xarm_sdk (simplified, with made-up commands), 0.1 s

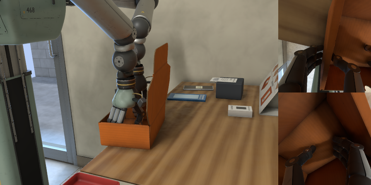R 456 -43 780, 0 -1 -100, -49 -87 1, 46, tips 0 -33 144, 23 29 146, 0 30 146, -23 31 146. L 428 107 787, 1 -4 -100, 15 -99 4, 14, tips 0 21 142, 23 -10 144, 0 -11 145, -23 -12 144. Base. Camera 792 -761 1135, -36 89 -28, 93 37 -5
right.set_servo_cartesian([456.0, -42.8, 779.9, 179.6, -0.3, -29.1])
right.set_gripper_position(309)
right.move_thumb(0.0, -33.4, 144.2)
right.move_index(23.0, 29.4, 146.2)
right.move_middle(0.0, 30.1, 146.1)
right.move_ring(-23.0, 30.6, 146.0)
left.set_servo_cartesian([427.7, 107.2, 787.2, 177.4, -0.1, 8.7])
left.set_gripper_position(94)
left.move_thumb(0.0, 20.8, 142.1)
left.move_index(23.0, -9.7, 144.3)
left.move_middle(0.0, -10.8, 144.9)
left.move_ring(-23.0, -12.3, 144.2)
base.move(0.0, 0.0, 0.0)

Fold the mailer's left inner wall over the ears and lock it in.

right.set_servo_cartesian([454.2, -43.4, 769.2, 179.5, -0.2, -28.9])
right.set_gripper_position(336)
right.move_thumb(0.0, -36.2, 145.1)
right.move_index(23.0, 31.6, 147.0)
right.move_middle(0.0, 30.8, 146.9)
right.move_ring(-23.0, 31.0, 146.7)
left.set_servo_cartesian([429.0, 109.4, 788.5, 171.8, 0.0, 8.2])
left.set_gripper_position(0)
left.move_thumb(0.0, -0.2, 134.1)
left.move_index(23.0, 6.3, 138.3)
left.move_middle(0.0, 8.2, 137.9)
left.move_ring(-23.0, 2.7, 139.2)
base.move(0.0, -0.1, 0.0)
